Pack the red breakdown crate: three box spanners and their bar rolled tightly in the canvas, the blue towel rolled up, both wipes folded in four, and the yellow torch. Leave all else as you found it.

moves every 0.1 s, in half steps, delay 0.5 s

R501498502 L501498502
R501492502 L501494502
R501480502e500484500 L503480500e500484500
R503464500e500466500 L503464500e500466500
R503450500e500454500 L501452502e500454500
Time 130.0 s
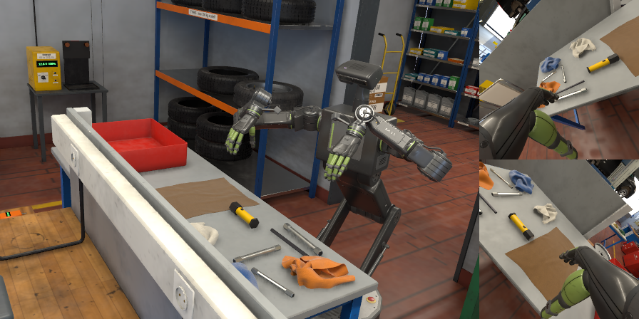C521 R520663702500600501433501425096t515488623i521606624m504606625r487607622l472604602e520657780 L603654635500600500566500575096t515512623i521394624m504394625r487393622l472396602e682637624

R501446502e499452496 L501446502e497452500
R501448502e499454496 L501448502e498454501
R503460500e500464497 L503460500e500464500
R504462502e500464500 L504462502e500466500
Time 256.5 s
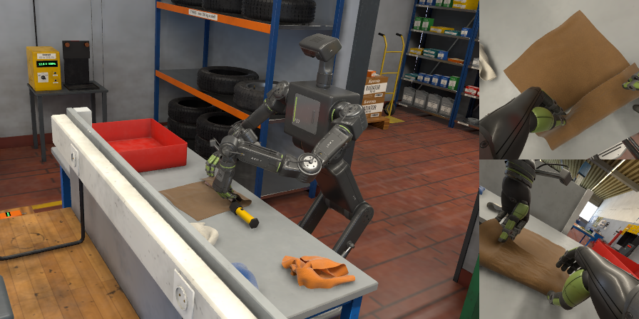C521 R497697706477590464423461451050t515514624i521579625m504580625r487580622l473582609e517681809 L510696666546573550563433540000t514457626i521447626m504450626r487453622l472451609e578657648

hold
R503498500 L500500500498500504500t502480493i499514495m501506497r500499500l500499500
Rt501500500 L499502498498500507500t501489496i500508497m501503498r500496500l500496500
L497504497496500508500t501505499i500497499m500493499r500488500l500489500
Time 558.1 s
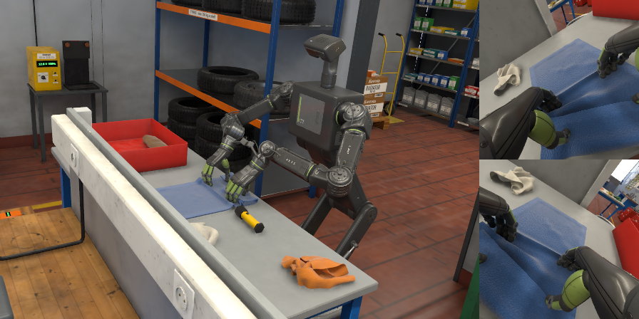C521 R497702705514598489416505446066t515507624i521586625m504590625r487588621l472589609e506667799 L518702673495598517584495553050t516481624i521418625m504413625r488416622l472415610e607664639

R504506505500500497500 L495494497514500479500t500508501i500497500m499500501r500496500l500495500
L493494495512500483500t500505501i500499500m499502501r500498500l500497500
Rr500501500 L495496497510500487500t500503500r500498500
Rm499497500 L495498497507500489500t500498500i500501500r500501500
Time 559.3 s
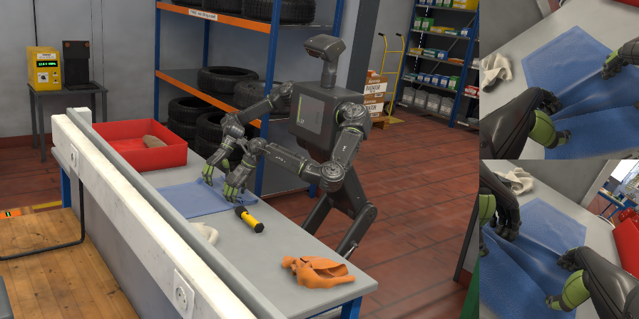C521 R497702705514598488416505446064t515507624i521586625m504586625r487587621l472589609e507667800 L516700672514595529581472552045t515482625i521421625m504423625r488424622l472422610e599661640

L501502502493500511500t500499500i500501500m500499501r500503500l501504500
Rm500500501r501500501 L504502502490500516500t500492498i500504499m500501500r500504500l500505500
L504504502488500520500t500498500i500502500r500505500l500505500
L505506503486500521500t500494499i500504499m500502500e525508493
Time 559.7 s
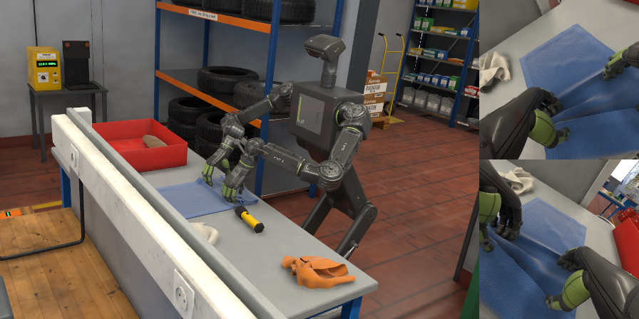C521 R497702705514598488416505446063t515507624i521586625m504585625r487587621l472589609e507667800 L515700671516594531580469551035t515477624i521426625m504427625r488429621l472426610e598660641

L505506503486500521500t500501500i499500500m500500501
L505506503488500523500t500495499i500503499m500501500l500502500
Rr499500500 L505506503491500518500t500497499i500501500l500501500
Rm499500500 L507504505t500501500i500500501m500498500r500497501l500498500
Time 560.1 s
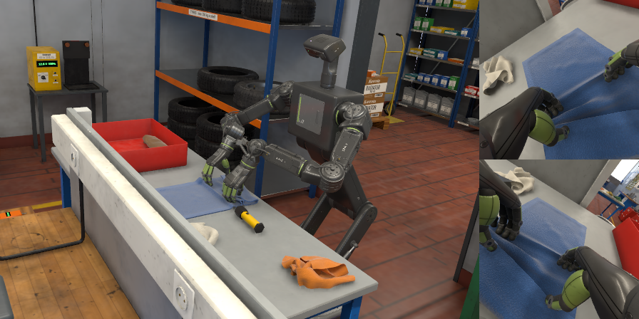C521 R497702705514598488416505446064t515507624i521586625m504586625r487587621l472589609e507667800 L514701671509596526582478552029t515474624i521430625m504431625r488432621l473430610e600662640

L507504505t499508501i500494501m500494501r500491500l500491500
L505504503t499507502i500497501m500497501r500494500l500494500
Rm500501501r500500499 L507504505t499515502i500493500m500491501r500488500l500491499
L508504504t499511502i500498500m500495501r499494500l500499499
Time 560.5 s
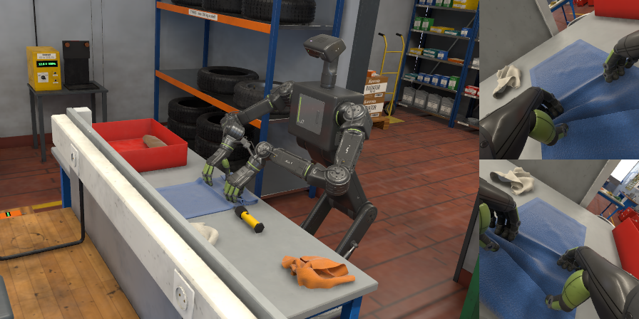C521 R497702705514598488416505446064t515507624i521586625m504586625r488587622l472589609e507667800 L515702671493598516584498554023t515471623i521433625m504434625r488436621l472434610e606664639

L508504504t500518501i500493500m500489500r500490500l500493500
L508506504t499512500i500498500m500495500r500499500l500499500
L508506504t499517500i500493500m500490500r500495500l500492500
L508506504t499511500i500498500m500496500r500501500l500498500
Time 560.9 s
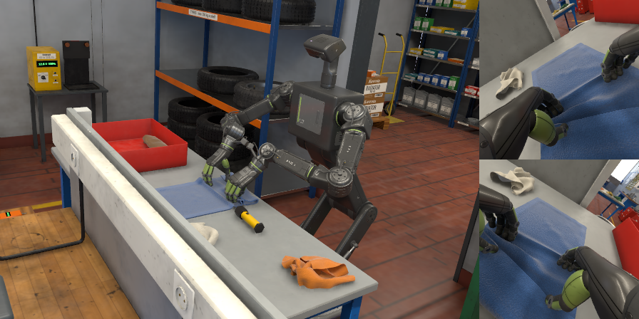C521 R497702705514598488416505446064t515507624i521586625m504586625r487587622l472589609e507667800 L515702671489598514584501554027t515472623i521430625m504430625r488430621l472428610e607665639

L508506504t499515499i500493500m500490500r500494500l501495500
L508506504t499510499i500496500m500494500r500497500l500496500
Rr500500501 L509506505t499511498i500493500m500491499r500493500l501496500
L508504506t499510499i500494500m500491500r500493500l500494500
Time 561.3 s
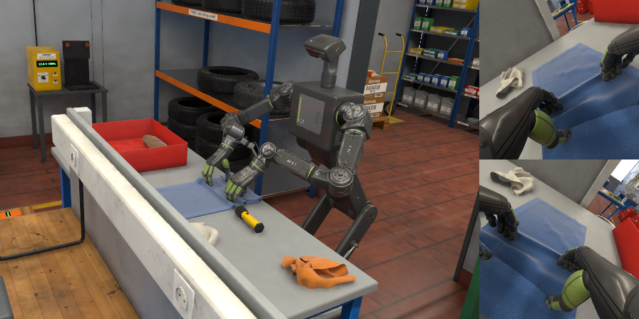C521 R497702705514598488416505446064t515507624i521586625m504586625r488587621l472589609e507667800 L516702672489598515584501554046t516484625i521424626m504421625r488421621l472422609e608665639

L508504506t499510499i500495500m499491500r500492500l500494499
L507504505i500497500r500493500
Rm500502501 L505504503t500496501i500503500m500501500r500504500l500504500
L504504502t500486501i500507499m500505500
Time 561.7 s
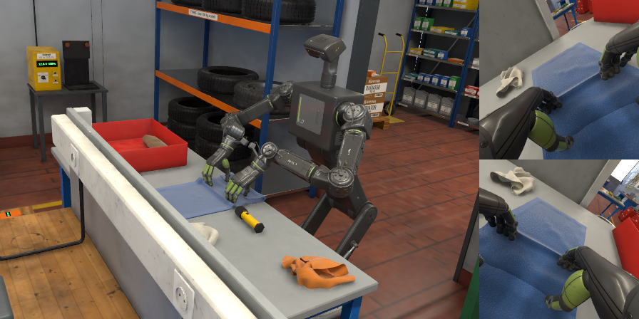C521 R497702705514598488416505446064t515507624i521586625m504586625r488587621l472589609e507667800 L517702672489598515584501553062t516494624i521420626m504415625r488419621l473418609e608665639

Lt501477500i500511499m500508500
Rr499500500 Lt501477499i500509499m500507500r500503500
Lt500485499i500507500m500507500r500505500l500504500
Lt499490499i500507500m500508500r500509500l500508500
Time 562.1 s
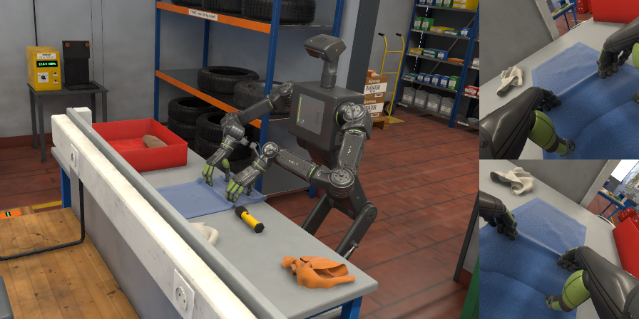C521 R497702705514598488416505446064t515507624i521586625m504586625r488587622l472589609e507667800 L518702673489598514584501554077t515501623i521413626m504407625r488411621l472410609e609666639

Lt499495500i500506500m500508500r500510500l500509500
Lt499498500m500507500r500509500l500508500
Rr500500499 Li500503500m500506500r500507500l500506500
Lm500505500r500506500l500505500
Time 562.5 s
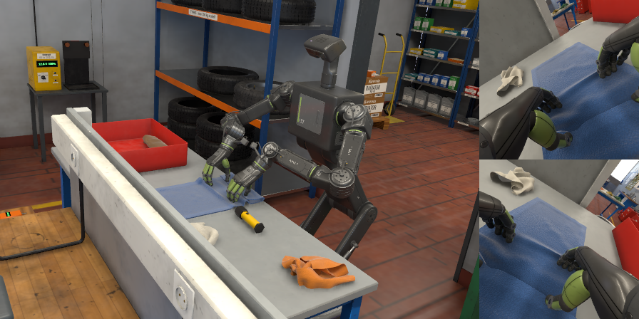C521 R498702705514598488416505446064t515507624i521586625m504586625r488587622l472589609e507667800 L519702674490598515584501554052t516484624i521423625m504413625r488416621l472415609e609666639

Lt499499500i500502500l500504500
R503504503500500503500t500502500i500499500m500499500r501499500l500497500 L504504502498500501500t499500500i500501500r500502500l500501500
R507502505491500515500l500499500 L508500504492498509500t499505501i500494501m500496501r500494501l500496501
R511500507485500523500t500504500r500494501l500495500 L509498505488498517500t499510501i500488501m500493501r500488500l500488500
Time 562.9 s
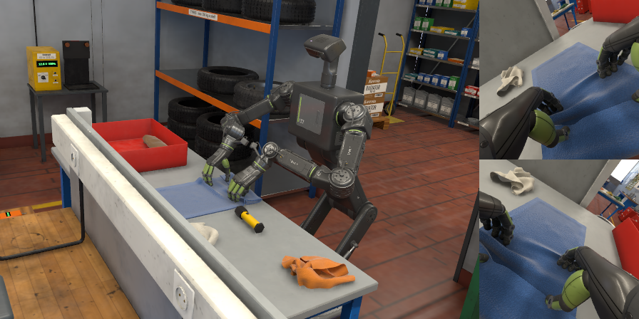C521 R498702705514598488416505446064t515507624i521586625m504586625r487587622l472589609e507667800 L519702673489598514584501554036t516477624i521430625m504421625r488426621l472425609e609666639

R513496510483500524500t500510500i500495500m500497500l500496500 L512496508488500520500t499515501i500484500m500490500r500488500l501487500
R513496510486500521500t501516499i500492499m500495499r500495500l500495500 L515496509490500516500t499513501i500491500m500495500r500491499l500490499
R512500508488500517500t500501500i500499500m500498500r500502500l500502500 L513498507492500512500t499513500i500495500m500496500r500494500l500495500
R513500507490500513500t499495500i500502500r500503500 L513502507494500508500m500499500l500497500
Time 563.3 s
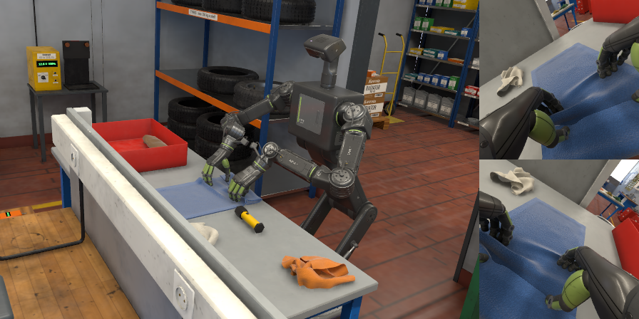C521 R498702705513598488416504446064t515507624i521586625m504586625r487587621l472588609e507667800 L519702674489598514584502553033t516477623i521432625m504426625r488431622l472430609e609666639

R515500509495502509500t499490501 L515502509497500505500t498509500
R513502510t499490501 L513504507t498508500
R511502507t499490501
Rt498491500
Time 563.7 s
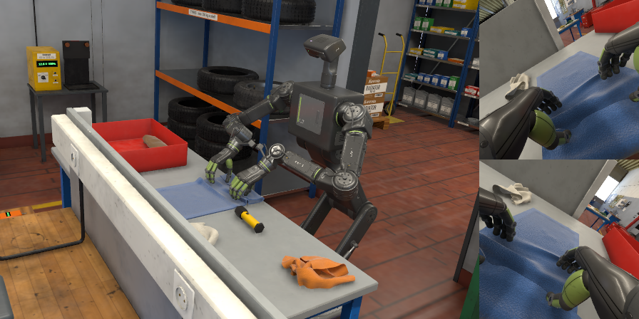C521 R499702706497597477417485446052t516515624i521581625m504583625r487581622l472582609e510670806 L520701674476597506583517553053t516485624i521417625m504417625r488419622l473417610e614668639

Rt498491500
R500498500 L500498500500500500500
Lt498506500
hold
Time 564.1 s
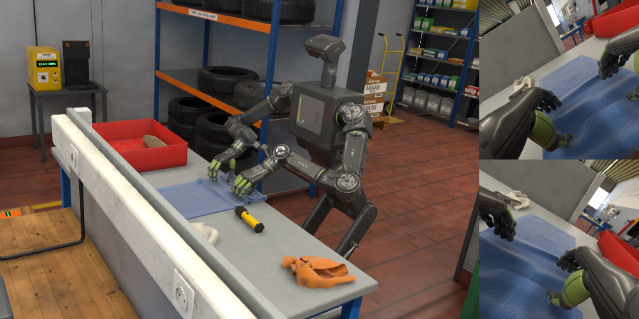C521 R501701708490596473418477448053t516514624i521583625m504583625r487584622l472586609e512672808 L522700676471596503582523552059t516490624i521416626m504416625r488416622l473414609e616670640

Lt498502500
Rt498497500
Rt499497500i500499500r500498500l500498500 Lt499501500
R508504506t500504500i500497500m500499500r500494500l500494500 L505504503t499500500
